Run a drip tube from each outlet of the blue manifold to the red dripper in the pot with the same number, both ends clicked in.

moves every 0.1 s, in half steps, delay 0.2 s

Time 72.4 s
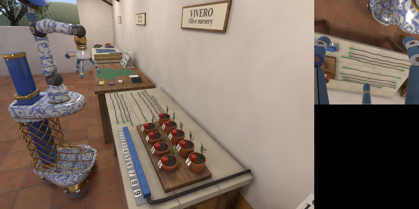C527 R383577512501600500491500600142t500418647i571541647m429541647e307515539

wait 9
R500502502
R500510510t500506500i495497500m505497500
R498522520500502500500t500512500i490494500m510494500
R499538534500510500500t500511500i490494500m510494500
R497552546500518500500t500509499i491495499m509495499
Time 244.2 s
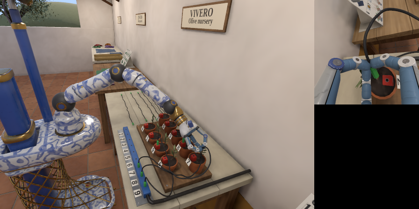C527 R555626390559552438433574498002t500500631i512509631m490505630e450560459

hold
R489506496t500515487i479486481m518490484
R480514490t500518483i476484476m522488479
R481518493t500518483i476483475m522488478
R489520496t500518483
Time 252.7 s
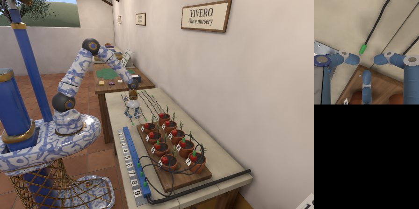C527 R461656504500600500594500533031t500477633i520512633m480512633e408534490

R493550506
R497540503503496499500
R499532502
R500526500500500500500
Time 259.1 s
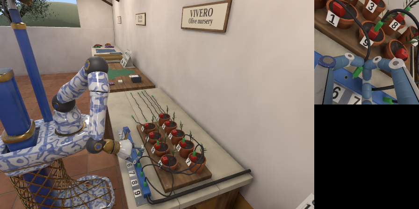C527 R485647408575551542549500413003t500486633i501502633m491506632e436545422

R493518512
R497520507m512492490
R501520503
R501518498
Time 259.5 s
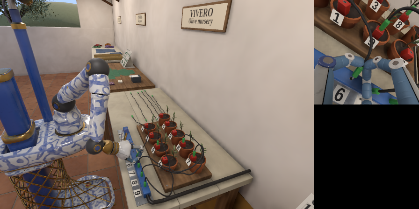C527 R483651410575551542549500413002t500486633i501502633m491506632e438547422

R499514497
R494510498
R489506496t500514490i483489483m515491487
R484502492t500516489i481488480m517490485
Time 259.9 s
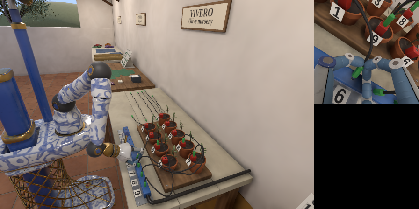C527 R483654410575551542549500413002t500486633i501502633m491506632e439550420

R480504490t500518486i479486476m519488481e501504496
R478506490t500519485i477485473m521487478
R478510490t500521483i475484469m523486475
R481514488t500522482i474484467m524485473
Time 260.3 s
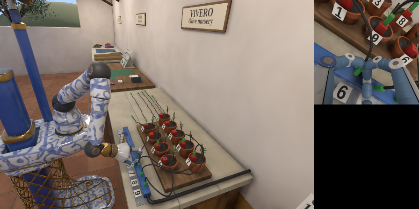C527 R481653409575551542549500413001t500487633i501502633m492506632e439550420

R485520490i474484468
R489526494
R493526497m524485474
R494526500
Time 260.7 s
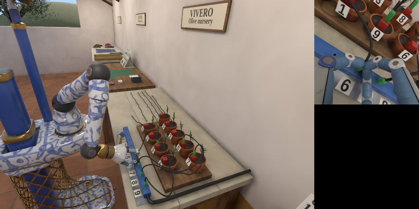C527 R478654408576550543549500413001t500487632i501502632m492506631e439551418

R498526499t500521483
R500524500
R499524497
R498524495
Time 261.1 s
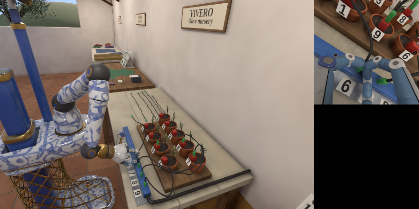C527 R479654408576550542549500413001t500487632i501502632m492506631e439551418

hold
hold
R498506495
R498492495
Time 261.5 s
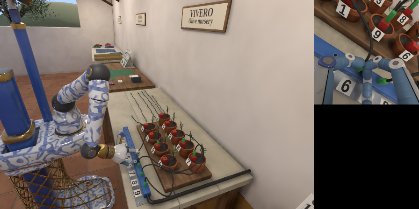C527 R479654408576550543549500413000t500487632i501502632m492506631e439551418

R497490497
hold
Rt500521483m524485473
hold
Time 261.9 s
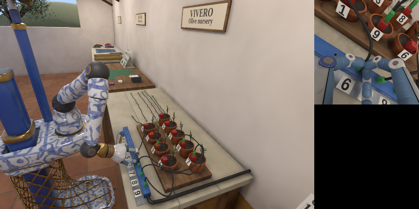C527 R478653408575551542549500413000t500488632i501502632m492505632e438549419

hold
hold
hold
hold
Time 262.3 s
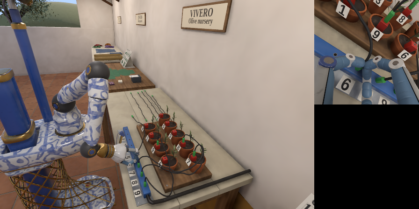C527 R478653408575551542549500413000t500488632i501502633m492505632e438549419

hold
hold
hold
hold
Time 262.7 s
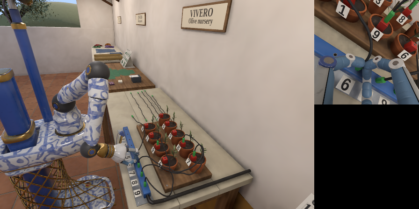C527 R478653408575551542549500413000t500488632i501502633m492505632e438549419

R498504499
R498510499
R498506499t500514489i483489480m517490482
R499502497t500501496i502500494m501499494
